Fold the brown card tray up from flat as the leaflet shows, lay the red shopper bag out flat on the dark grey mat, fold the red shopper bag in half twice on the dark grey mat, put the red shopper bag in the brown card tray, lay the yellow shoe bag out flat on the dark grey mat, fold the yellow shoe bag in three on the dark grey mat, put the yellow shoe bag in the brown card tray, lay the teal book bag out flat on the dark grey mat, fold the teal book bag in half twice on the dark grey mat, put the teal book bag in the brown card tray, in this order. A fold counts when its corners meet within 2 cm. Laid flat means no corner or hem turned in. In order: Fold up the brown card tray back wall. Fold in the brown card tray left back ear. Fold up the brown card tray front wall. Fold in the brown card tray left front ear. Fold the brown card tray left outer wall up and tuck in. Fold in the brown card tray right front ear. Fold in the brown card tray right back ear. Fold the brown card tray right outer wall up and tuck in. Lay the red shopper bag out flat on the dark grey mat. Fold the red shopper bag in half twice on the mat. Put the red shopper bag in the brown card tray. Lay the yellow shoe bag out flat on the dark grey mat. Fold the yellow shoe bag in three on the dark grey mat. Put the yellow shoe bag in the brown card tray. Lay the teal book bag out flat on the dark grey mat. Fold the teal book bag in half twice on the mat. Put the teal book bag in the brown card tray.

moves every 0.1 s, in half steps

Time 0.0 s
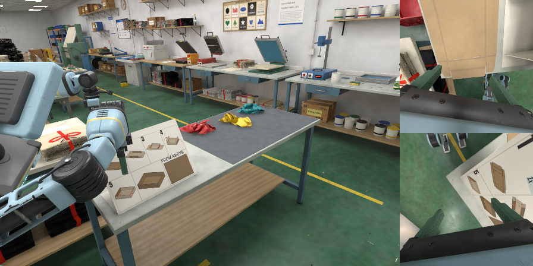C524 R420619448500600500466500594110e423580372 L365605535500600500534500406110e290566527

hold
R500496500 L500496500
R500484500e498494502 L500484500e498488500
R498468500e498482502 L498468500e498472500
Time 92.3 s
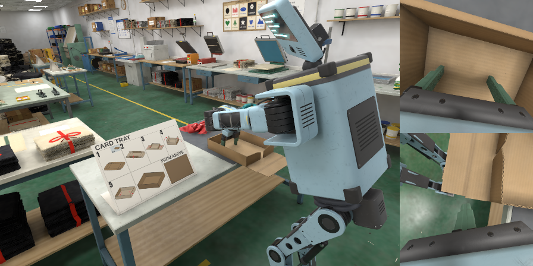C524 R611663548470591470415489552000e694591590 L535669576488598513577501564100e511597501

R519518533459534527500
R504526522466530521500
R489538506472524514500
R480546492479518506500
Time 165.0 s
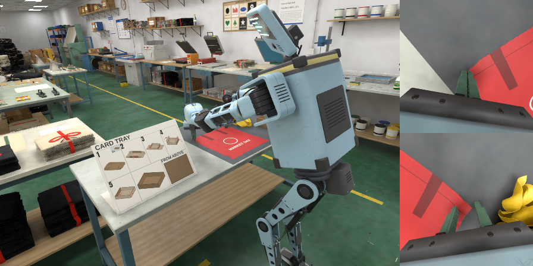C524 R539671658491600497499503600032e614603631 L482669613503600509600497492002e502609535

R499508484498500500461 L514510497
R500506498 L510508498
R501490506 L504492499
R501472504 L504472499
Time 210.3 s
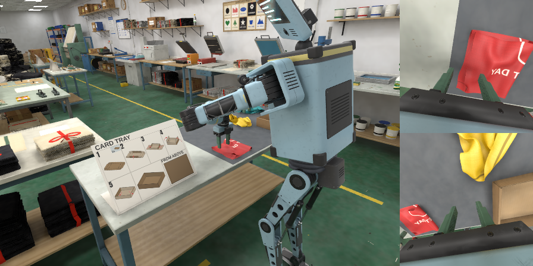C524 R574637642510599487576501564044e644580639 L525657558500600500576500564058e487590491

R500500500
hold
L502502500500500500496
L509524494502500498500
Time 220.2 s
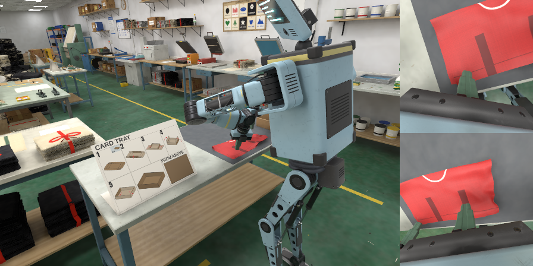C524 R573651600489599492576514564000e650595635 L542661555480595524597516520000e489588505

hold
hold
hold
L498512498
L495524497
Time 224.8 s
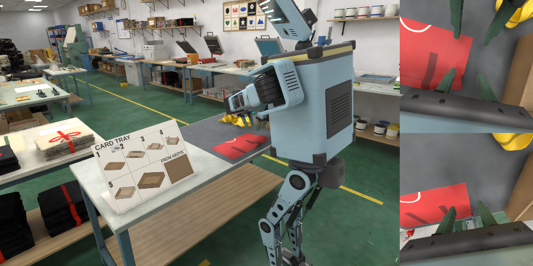C524 R575656623530588464577500564050e634592632 L588655610480596522576501565050e539595551

hold
hold
R502502500
hold
hold
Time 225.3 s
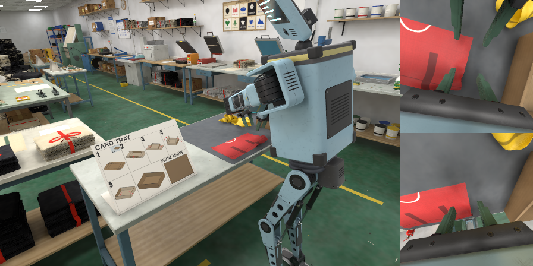C524 R576656623530588464577500564050e634592632 L588655610480595522576501565050e539595551

hold
R496530503498504502496 L489530498498504502496
R495558503495506507500 L481558498495506505500
R498562500495504505500 L485562497495504505500
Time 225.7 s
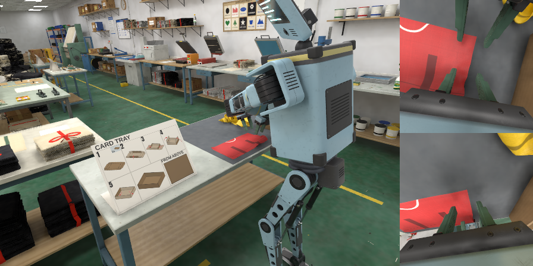C524 R575664623527588461578504562046e634595631 L586663610479596521578504562046e539597549

R500548502 L496548499
R500534500 L500534500
R500522498 L500522500
R498512500
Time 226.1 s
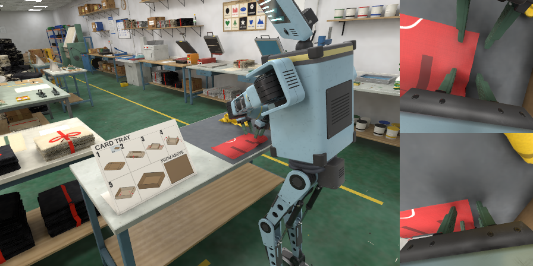C524 R575670623526588461579504562046e633598628 L586669610478595521578504562046e541600548

hold
hold
hold
R496510499500500502496 L497510496498502500497
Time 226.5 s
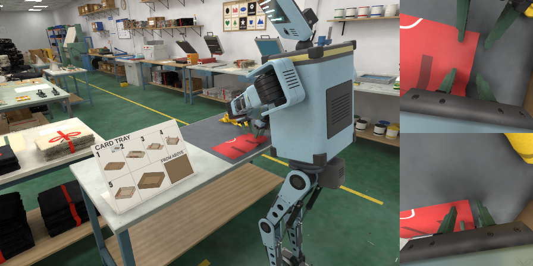C524 R575670623527588461579503562046e632598628 L586669610478595521578504562045e541601548

R493508495501500504490 L495510495498502500490
R491508494499500504500 L492510493498500500500
R492508493498500502492 L491510494498500500492
R490508492499500504500 L488510492496500503500e494496501
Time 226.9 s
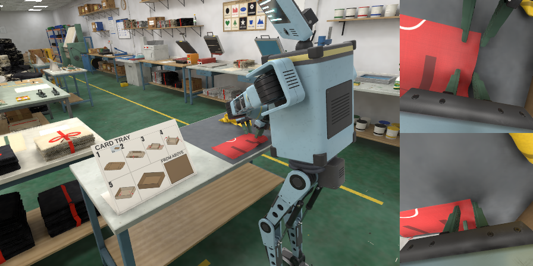C524 R574670623526588460579505562029e632598628 L585669609477595520579506561028e541601548

R490508492497500505490 L491510494496500503490
R490508490497500505490 L488510492496498503500
R490508490497500505490 L488510492496498503492
R487508488495500507490 L486510491495500505500
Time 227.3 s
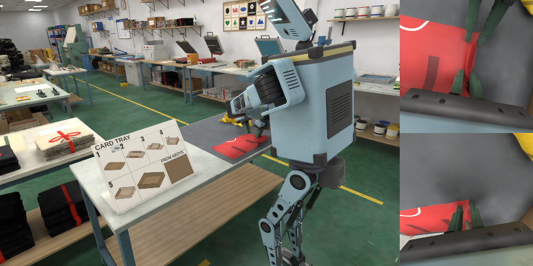C524 R573669622523588459579508561015e632598628 L584669608475595519578508562015e541600549

R487508486494500509491 L486510491493500506492
R489508488495500507493 L483510489493498506493
R490508492497500505500 L485510489493498506495
L485510489495500505495
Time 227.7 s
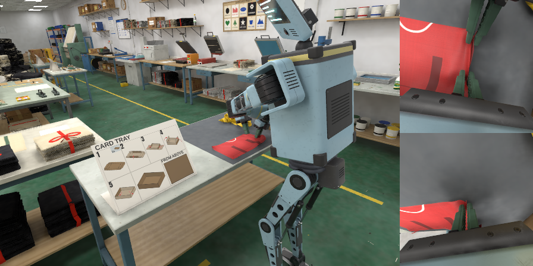C524 R572669621521587456578513561006e632599628 L583669607472595516578512561009e541599549

R491508494 L485510489
R490508492
R491506494 L490506492
R493490495502500500500 L491490494500498498500
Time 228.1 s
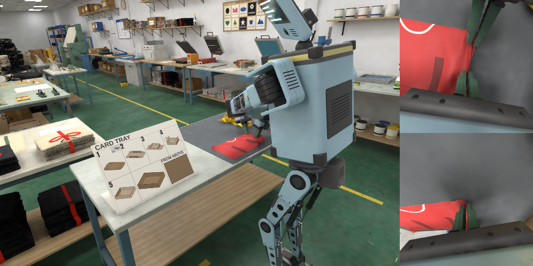C524 R571669620521587456578512561005e632599628 L582668607472594516578513561004e541599549

R495472497505500497495 L494474493503500493500
R498458498509500492500 L497460495504500491500
R500458500507502492500 L500458498506500491500
R502476500503502495500 L500474500
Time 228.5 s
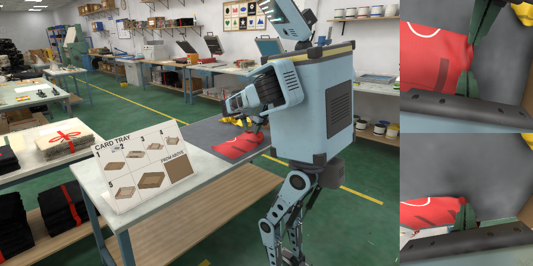C524 R570661620524589460579506561002e631595630 L581660606478595521579505562002e534597548

hold
hold
hold
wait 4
R500502498
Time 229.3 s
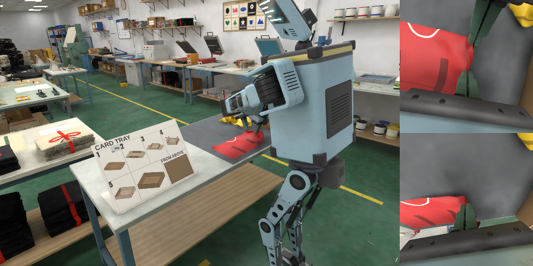C524 R571661620525588460579505561002e632595630 L581660606477595520579505562002e534597548

L502502500
hold
R500502500
hold
R498494498 L497496496
